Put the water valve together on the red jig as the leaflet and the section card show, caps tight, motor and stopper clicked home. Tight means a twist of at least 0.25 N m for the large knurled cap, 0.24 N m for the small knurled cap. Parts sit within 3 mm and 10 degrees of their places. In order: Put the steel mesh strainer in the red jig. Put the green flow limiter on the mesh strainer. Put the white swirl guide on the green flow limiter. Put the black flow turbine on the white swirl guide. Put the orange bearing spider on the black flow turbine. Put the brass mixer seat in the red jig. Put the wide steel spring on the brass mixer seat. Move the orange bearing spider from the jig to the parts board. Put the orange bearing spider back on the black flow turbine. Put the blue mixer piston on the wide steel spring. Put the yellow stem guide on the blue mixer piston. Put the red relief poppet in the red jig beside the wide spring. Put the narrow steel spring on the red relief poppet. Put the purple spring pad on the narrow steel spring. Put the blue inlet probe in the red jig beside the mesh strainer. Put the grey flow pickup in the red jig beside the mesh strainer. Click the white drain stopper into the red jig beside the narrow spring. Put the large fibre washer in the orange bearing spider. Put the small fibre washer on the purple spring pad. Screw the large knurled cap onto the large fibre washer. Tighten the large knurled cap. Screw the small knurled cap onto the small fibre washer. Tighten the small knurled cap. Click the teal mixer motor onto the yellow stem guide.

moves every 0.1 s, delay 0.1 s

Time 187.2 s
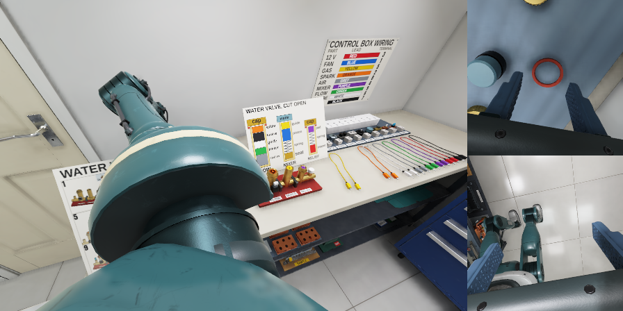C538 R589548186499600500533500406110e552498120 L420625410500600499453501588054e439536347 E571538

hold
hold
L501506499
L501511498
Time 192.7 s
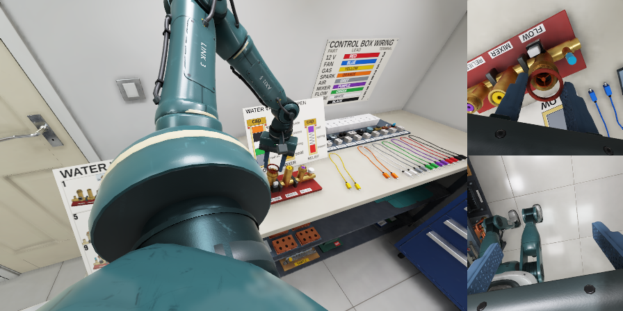C538 R589548186499600499533500406110e552498120 L535604361500600500407500538042e484496346 E571538

L502507500489500504500
L501507500
L500504498
L499502498501500500500
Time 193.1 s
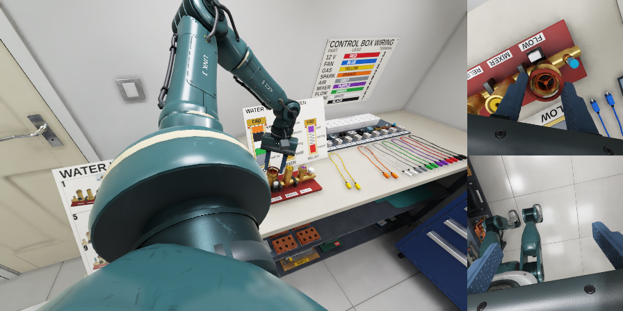C538 R589548186499600499533500406110e552498120 L536606361495599486408500538042e484503351 E571538

L499502499503500499500
L500503500506500498500
L500504500508500497500
L500504501509500496500
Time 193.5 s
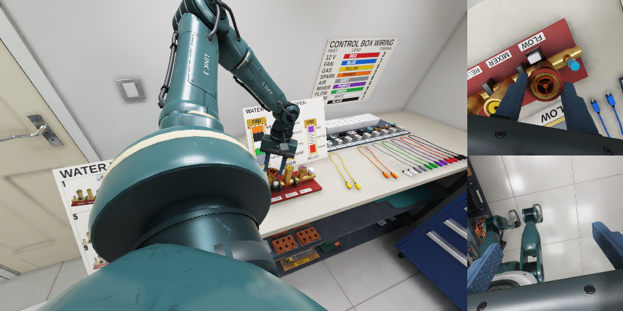C538 R589548186499600499533500406110e552498120 L536608361496600491408500538042e485501350 E571538

L500504501507500497500
L500504500
hold
hold
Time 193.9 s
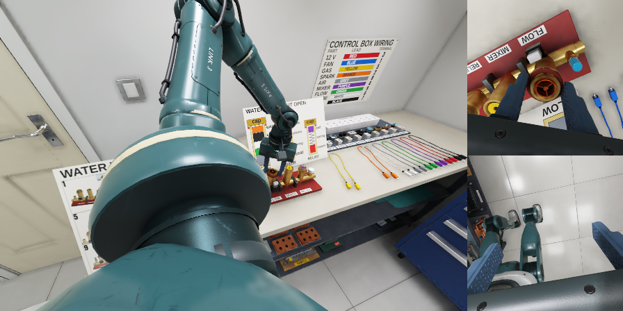C538 R589548186499600499533500406110e552498120 L536609361500600500408500539042e487498348 E571538

hold
L500500500500500500510
hold
hold
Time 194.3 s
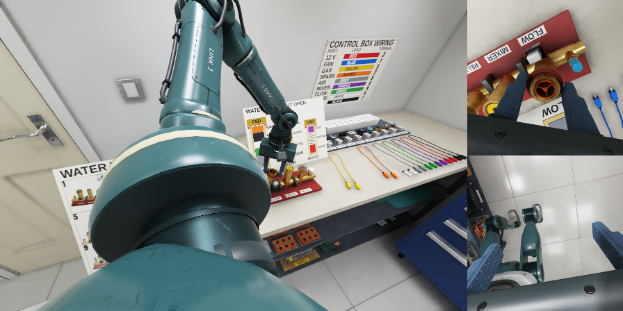C538 R589548186499600499533500406110e552498120 L536609361500600500408500539048e487498348 E571538

hold
L500496500
L500488500
L493482503
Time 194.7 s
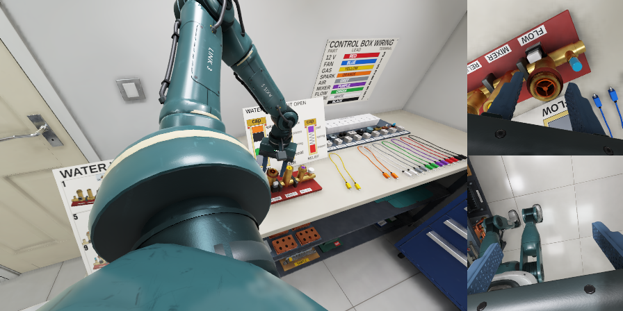C538 R589548186499600499533500406110e552498120 L536608361500600500408500539052e487498348 E571538

L482479508
L470485514499498500500
L459497519498494500500
L454508522498489501493
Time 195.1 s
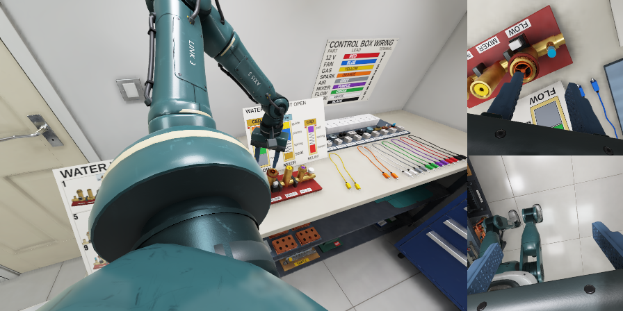C538 R589548186499600500533500406110e552498121 L527601365500600500407500536052e477494345 E571538

L453513523497485501500
L454516523497483501500
L455518522497482501500
L454519518496482501500
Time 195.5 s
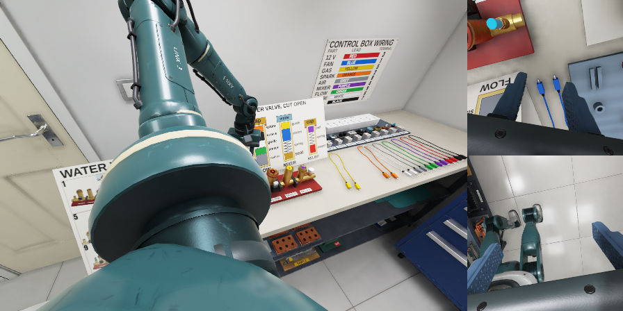C538 R589548186499600500533500406110e552498120 L506607375500600495401501515045e466497344 E571538

L453520514496482501500
L452522505497482500500
L453522495497481500500
L455521487497483500500
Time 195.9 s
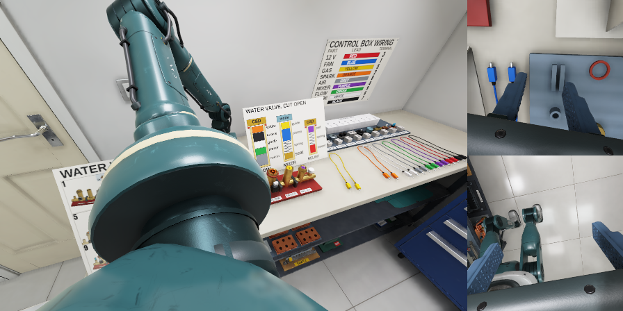C538 R589548186499600500533500406110e552498120 L486616379502599490401501488045e460502345 E571538

L458521485497485500500
L463519485498489500500
L470516489
L481510493
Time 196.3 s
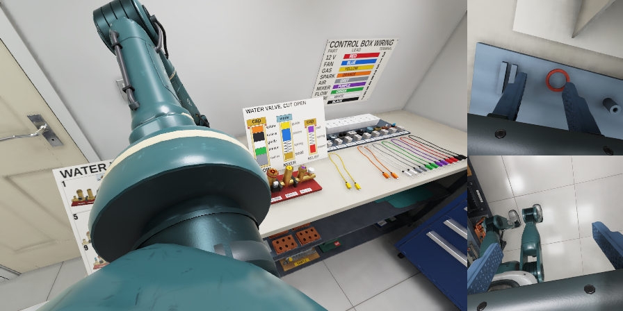C538 R589548186499600500533500406110e552498120 L469624373505599487405500470045e454505344 E571538

L492505497
hold
hold
hold
L500507500
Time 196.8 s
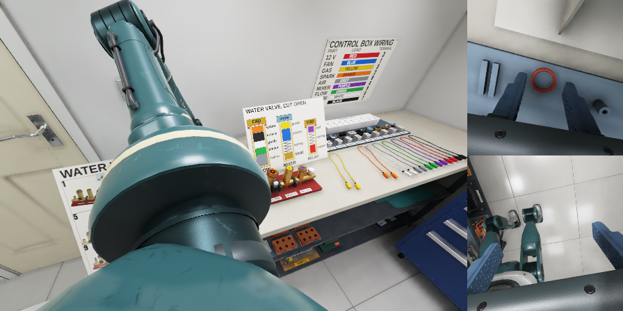C538 R589548186499600499533500406110e552498120 L465626371504599487405500470045e452506344 E571538

L501513500
L501514500
L500511500
L500507499
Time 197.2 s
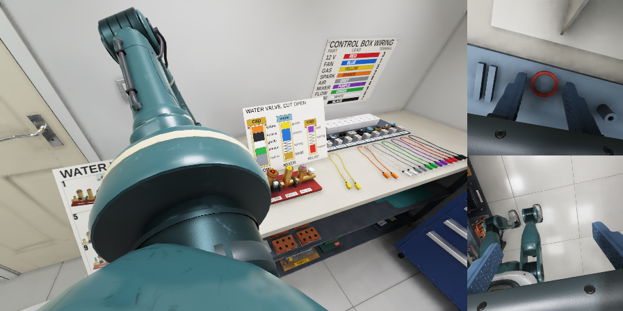C538 R589548186499600499533500406110e552498120 L466631371504599487405500470045e452509346 E571538

L500503500
L500501500
L500501500
L500501500500500500480
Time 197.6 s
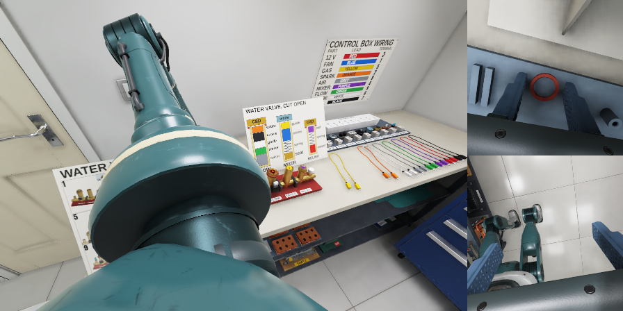C538 R589548186499600499533500406110e552498120 L466632371504599487405500470045e453510347 E571538

hold
hold
hold
hold
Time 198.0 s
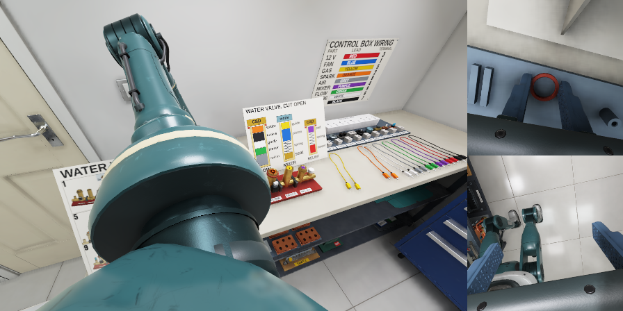C538 R589548186499600499533500406110e552498120 L466632371504599487405500470033e453510347 E571538

hold
L500496500
L503490500
L516483504
L531478507500501500500
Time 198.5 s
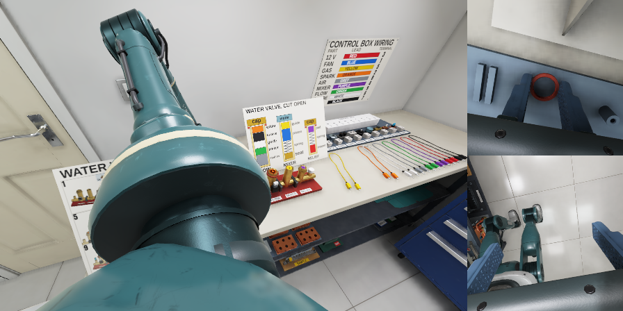C538 R589548186499600499533500406110e552498120 L467630371504599487405500470033e453509346 E571538

L541475508500502500500
L546473506500503500500
L549474503499503500500e516490500
L550475502499503500500e515493501
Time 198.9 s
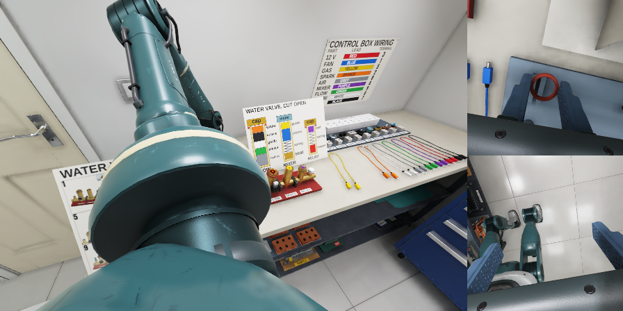C538 R589548186499600499533500406110e552498120 L485619374504599487404500473033e459503345 E571538

L551477501500503500500e515494502
L551478499500503500500
L552480497500503500500
L553482496500503499500
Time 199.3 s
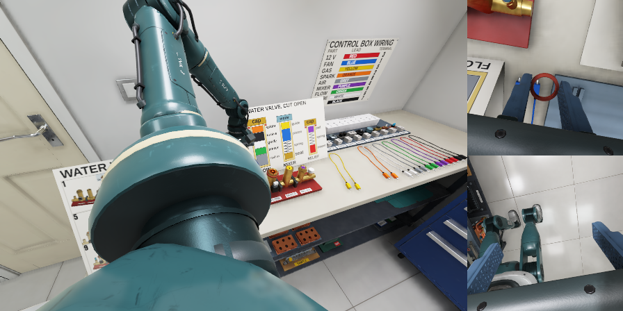C538 R589548186500600499533500406110e552498120 L507609374503599486403499477033e466500346 E571538

L553485495500503499500
L554487495500503500500
L555490495500503500500
L556493494500503499500
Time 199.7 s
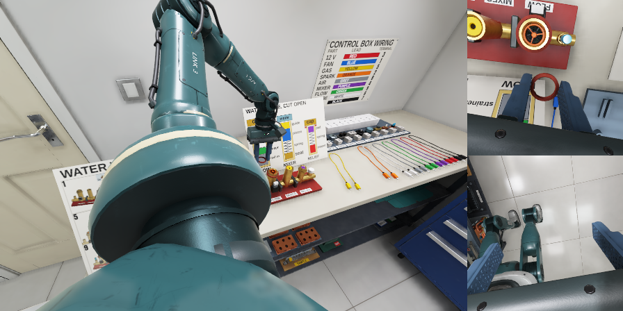C538 R589548186500600499533500406110e552498120 L530603372502599486402499481033e477501349 E571538

L556496495500503499500
L556499496500503499500
L554504497500503499500
L550509498500503499500
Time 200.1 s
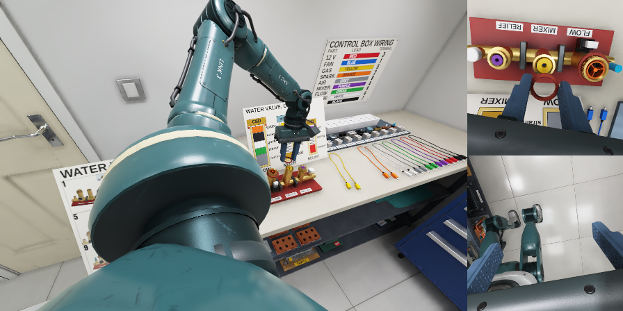C538 R589548186500600499533500406110e552498120 L553602370501599486401499485033e493504352 E571538

L539513500500502499500
L527514501500502499500
L514509501
hold
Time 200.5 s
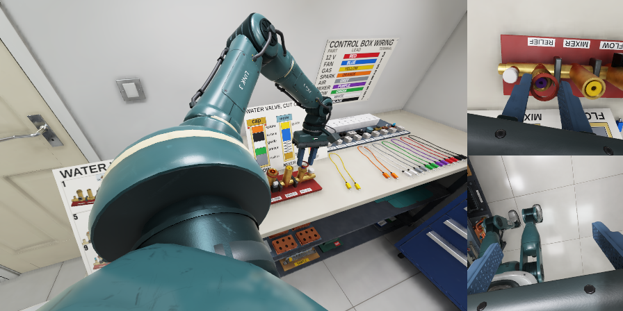C538 R588548186499600499533500406110e552498120 L568607370501599486401499488033e509511351 E571538

hold
hold
L499504501508500501500
L498508502515500502500e507489491
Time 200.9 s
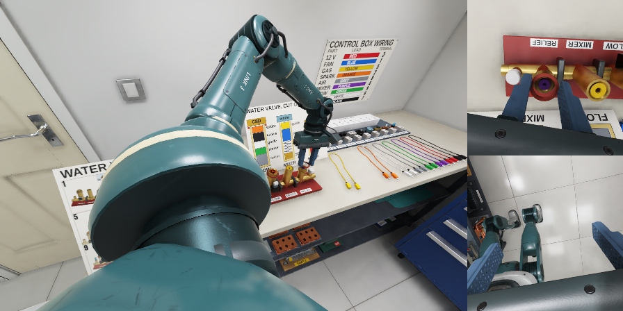C538 R589548186499600499533500406110e552498120 L568608370502599487401500488033e510511351 E571538

L499508501511500501500e504495496
L499506501504500500500e500503502
L499504502e497505504
L500503502e496507505
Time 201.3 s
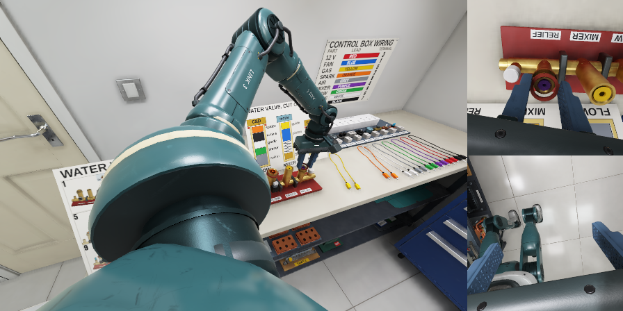C538 R589548186499600499533500406110e552498120 L568611371500600500401500488033e512509349 E571538

L500502501497500500500
L500503501494500500500
L500504501491500499500
L500504500491500499500
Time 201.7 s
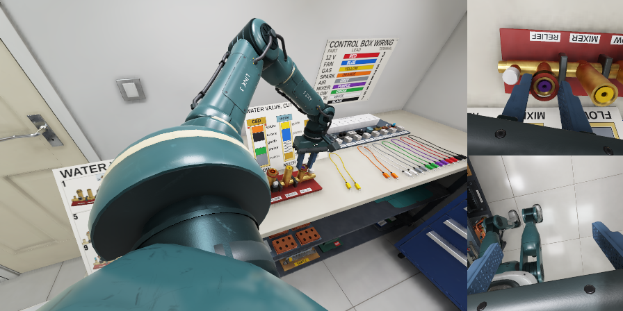C538 R589548186499600499533500406110e552498120 L568611371501600494401500488033e510513352 E571538

L500504500494500499500
L500505500
hold
hold
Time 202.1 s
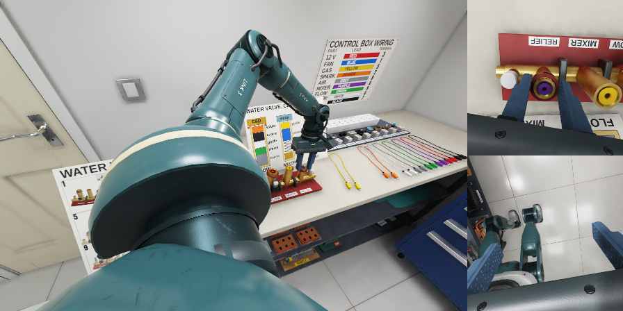C538 R589548186499600499533500406110e552498120 L568613371502599486401500488033e509517354 E571538

hold
L500500500500500500510
hold
hold
hold
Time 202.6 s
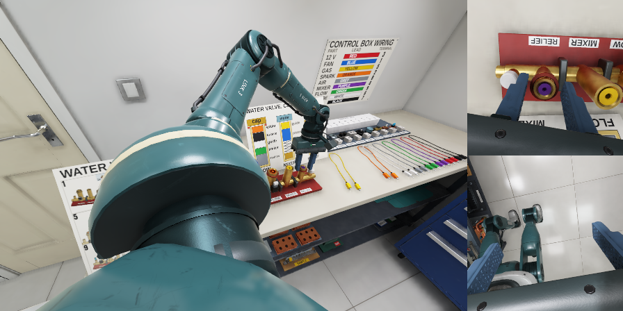C538 R589548186499600499533500406110e552498120 L568613371502599486401500488043e509517354 E571538

L500496500
L500488500
L494480501500499500500
L483473502501498500500
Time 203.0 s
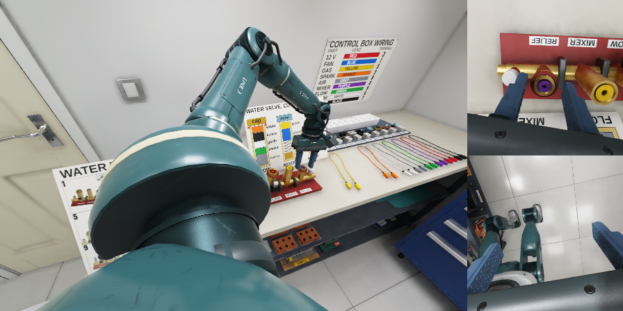C538 R589548186499600499533500406110e552498120 L568610371502599486401500488043e508516354 E571538

L469473504501497500511
L457478506501496500500
L450485507501496501500
L448491507502496501500
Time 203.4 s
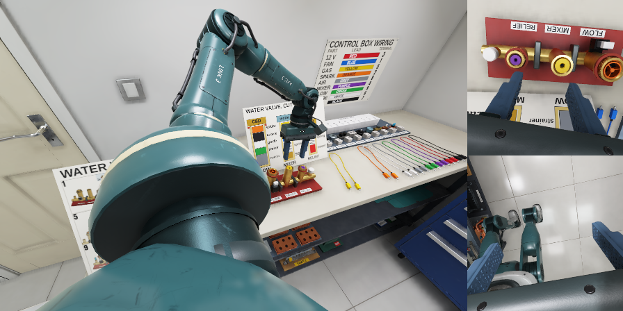C538 R589548186499600499533500406110e552498120 L553600373503599488401501483054e494509354 E571538

L447495507502495501500
L446498508502495501500
L446501510502495501500
L446503510501495501500
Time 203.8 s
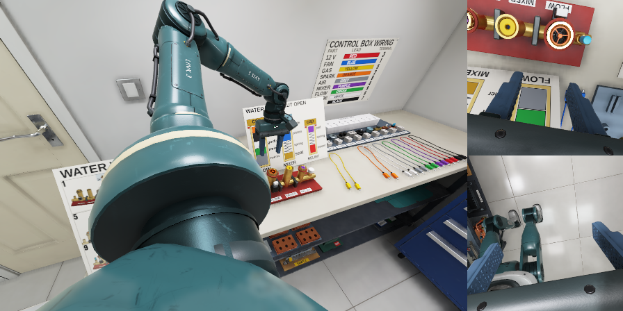C538 R589548186499600499533500406110e552498120 L531598376503600491403501477054e473506352 E571538

L446505511501495502500
L447507512502495502500
L448508514502495501500
L448510515502495501500
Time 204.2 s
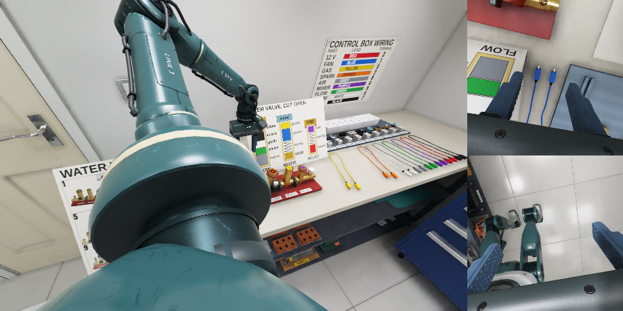C538 R589548186499600500533500406110e552498120 L509600381502600494405500470054e461502346 E571538

L449512515502495501500
L451514516502495501500
L452516518502495501500
L453518519502495501500
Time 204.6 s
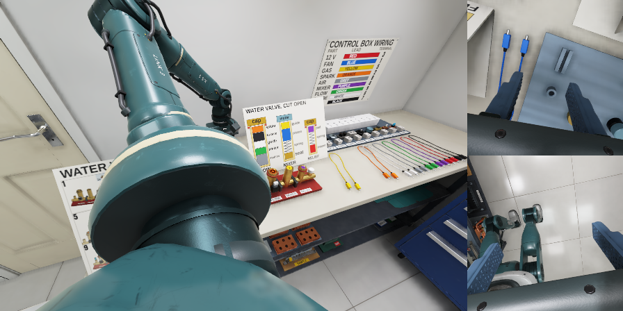C538 R589548186499600500533500406110e552498120 L487606387502600496407500463054e454501342 E571538

L453519520502495501500
L454520520502495501500
L457522521502496501500
L461523522501496501500
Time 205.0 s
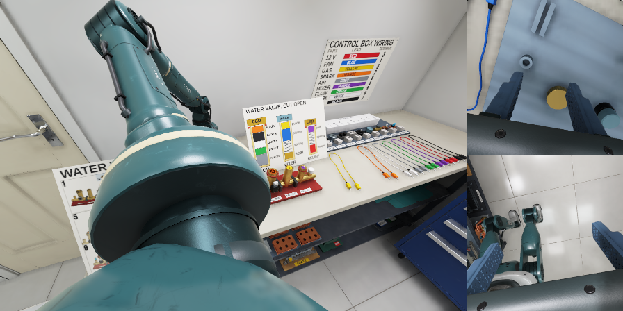C538 R589548186499600500533500406110e552498120 L467614396501600499410500456054e449507343 E571538

L468522519501497501500
L477520514
L486514509
L494507504
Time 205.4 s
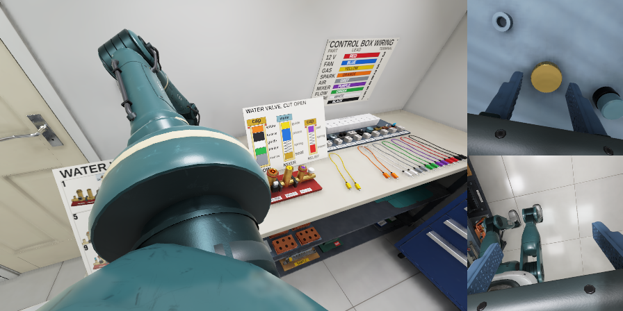C538 R589548186499600500533500406110e552498120 L455623403500600500411500454054e448516347 E571538

hold
hold
L501506499
L501513499
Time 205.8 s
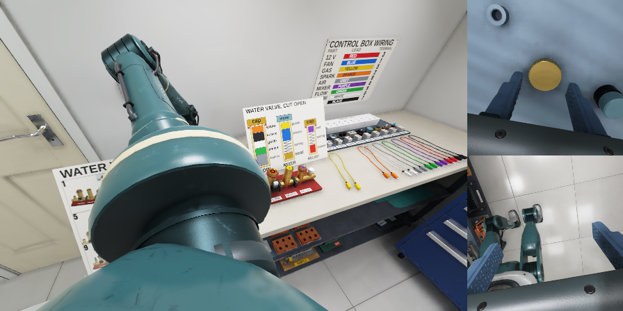C538 R589548186499600499533500406110e552498120 L454624403500600500411500454054e448518348 E571538

L501514499
L500511500
L500509500
L500508500
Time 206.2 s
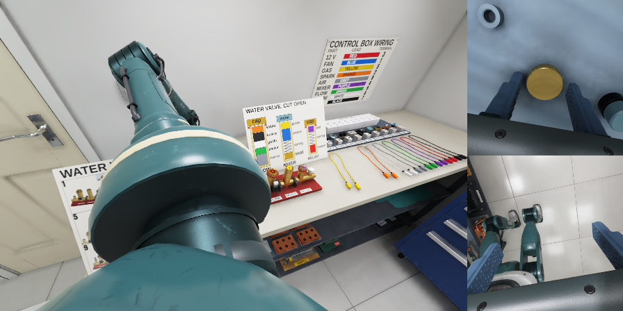C538 R589548186499600499533500406110e552498120 L454629403500600500411500454054e449521349 E571538

L500506500
L500504500
L500502500
hold
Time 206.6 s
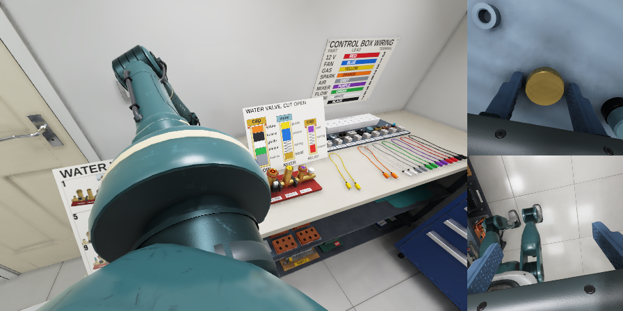C538 R589548186499600499533500406110e552498120 L454632403500600500411500454054e449523350 E571538

hold
L500500500500500500480
hold
hold
hold
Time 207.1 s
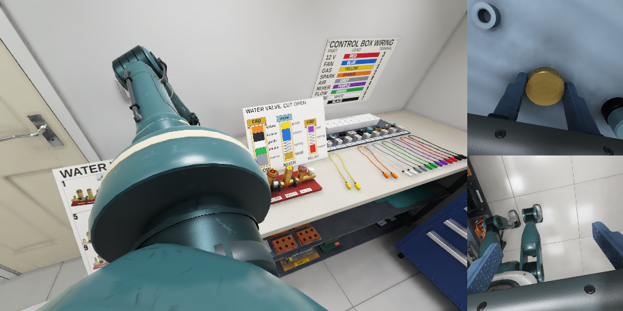C538 R589548186499600499533500406110e552498120 L454632403500600500411500454044e449523350 E571538

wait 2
L500495500
L503490499
L515484494
L529482487
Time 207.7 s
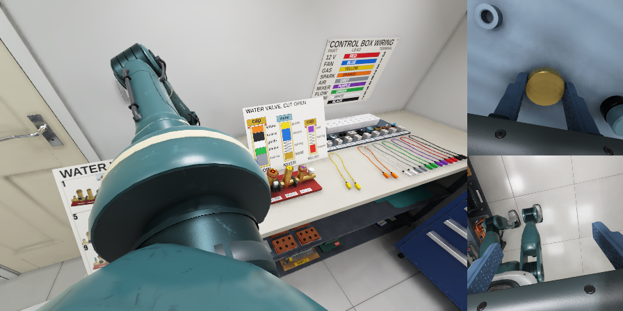C538 R589548186499600499533500406110e552498120 L454630403500600500411500454043e449521349 E571538

L540481481e505477493
L545481477e507479494
L546482476e510479495
L546483475e512481496
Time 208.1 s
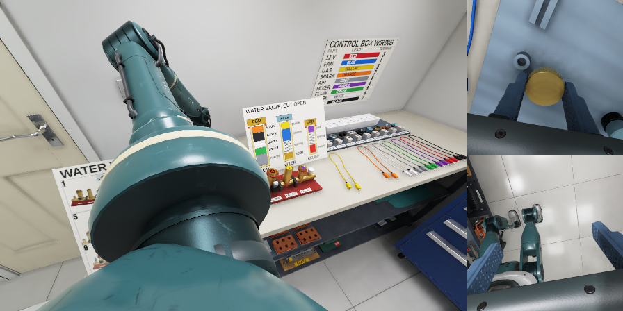C538 R589548186499600499533500406110e552498120 L470622396500600500411500454043e451512347 E571538

L546483475499500500500
L545482474
L544482474
L545483474500501500500
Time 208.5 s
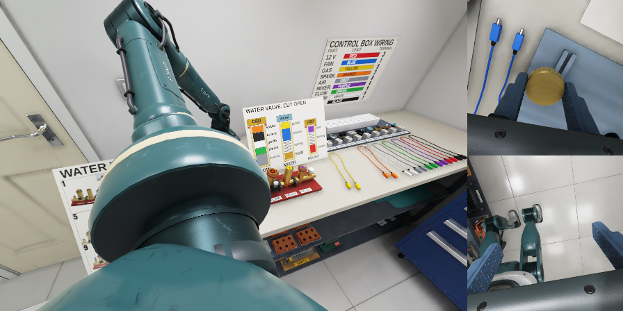C538 R589548186499600499533500406110e552498120 L489615385500600500411500454043e457504345 E571538

L545483474
L545483474
L545483475
L545483475e518496502
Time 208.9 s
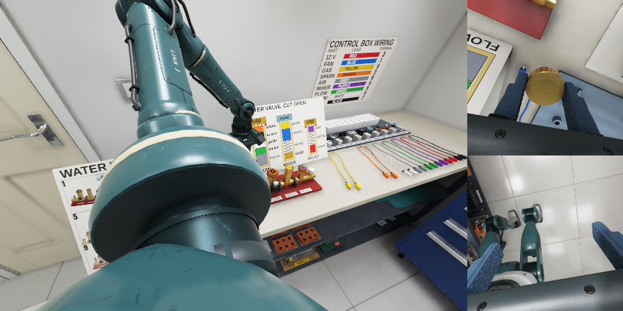C538 R589548186499600499533500406110e552498120 L509608374500600500411500454043e465498344 E571538

L544484477
L542486480500500500500
L535490485
L527493489
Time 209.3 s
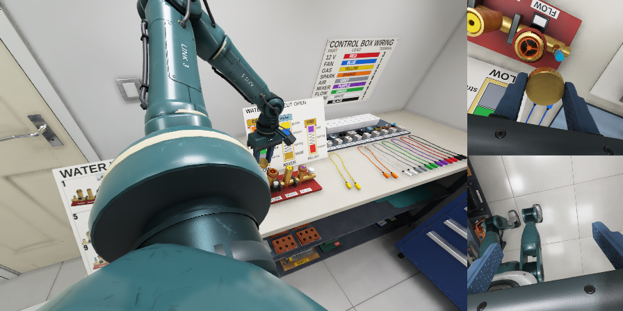C538 R589548186500600499533500406110e552498120 L528601364500600501411500454043e474496345 E571538

L515497494
L505499498
hold
hold
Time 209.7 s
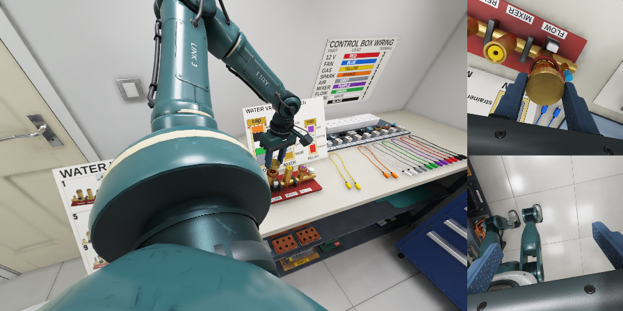C538 R589548186499600499533500406110e552498120 L535599361500600500411500454043e479496346 E571538

hold
L501505500
L502510499
L501513500
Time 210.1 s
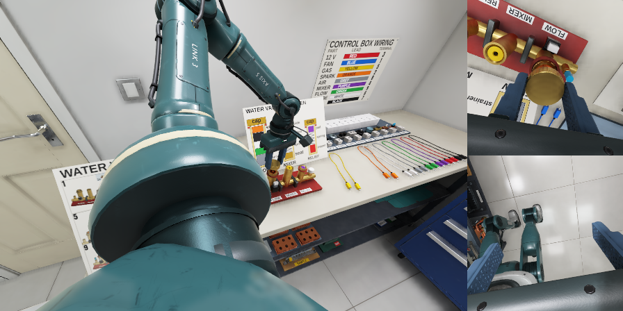C538 R589548186499600499533500406110e552498120 L536601361500600500411500454043e480496346 E571538

L500512500
L500511500
L500509500500503500500
L500505500500515500500
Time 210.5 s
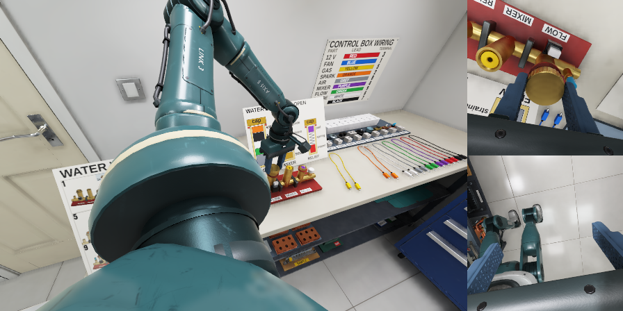C538 R589548186499600499533500406110e552498120 L536606361500600500411500454043e482499348 E571538

L500502500500529500500
L500501501500541500500
L501501501500549499500
L501501501500552499500
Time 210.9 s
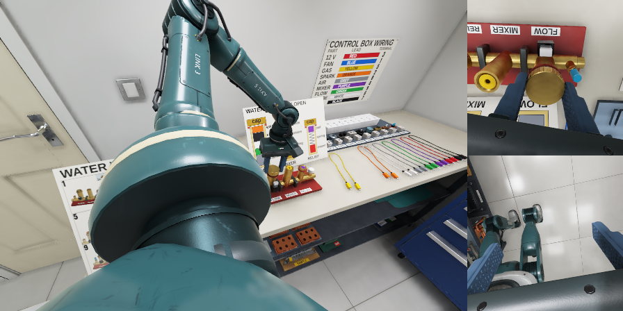C538 R589548186499600500533500406110e552498121 L536607361500600500400500499043e480502351 E571538

L501501501500553499500
L501501501500553499500
L501501501499553499500
L502500501499553499500
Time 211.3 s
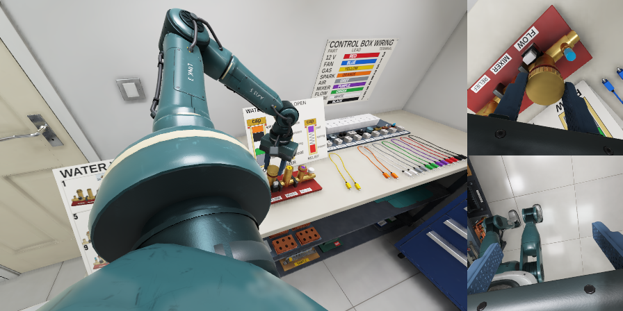C538 R589548186499600500533500406110e552498121 L536607361499600500428499569043e475509354 E571538

L502500501500553498500
L502500501500553498500e493510503
L502500501499553498500
L502500500499553499500
